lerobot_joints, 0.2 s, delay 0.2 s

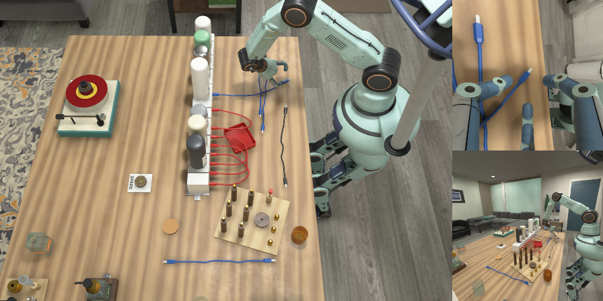R joints 18 46 106 147 -56 40, 289 -233 69, -58 -32 -75, -74 58 33, 52, tips 0 -34 147, 30 17 147, -30 17 147. Torso joints 285. Base. Camera 505 965 1469, 1 -50 -87, -100 -1 0
{"j1.pos": 18.0, "j2.pos": 46.3, "j3.pos": 105.8, "j4.pos": 146.9, "j5.pos": -56.5, "j6.pos": 40.4, "grip.pos": 37, "thumb_x.pos": 0.0, "thumb_y.pos": -33.7, "thumb_z.pos": 146.7, "index_x.pos": 29.5, "index_y.pos": 17.0, "index_z.pos": 146.6, "middle_x.pos": -29.7, "middle_y.pos": 17.2, "middle_z.pos": 147.0, "t1.pos": 285.2, "forward.pos": 0.0, "left.pos": 0.0, "turn_left.pos": 0.0}

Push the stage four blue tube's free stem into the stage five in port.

{"j1.pos": 16.8, "j2.pos": 49.2, "j3.pos": 108.2, "j4.pos": 141.0, "j5.pos": -51.3, "j6.pos": 43.1, "grip.pos": 25, "thumb_x.pos": 0.0, "thumb_y.pos": -24.7, "thumb_z.pos": 146.7, "index_x.pos": 22.7, "index_y.pos": 13.5, "index_z.pos": 146.5, "middle_x.pos": -21.1, "middle_y.pos": 12.1, "middle_z.pos": 147.1, "t1.pos": 285.2, "forward.pos": 0.1, "left.pos": 0.0, "turn_left.pos": 0.0}
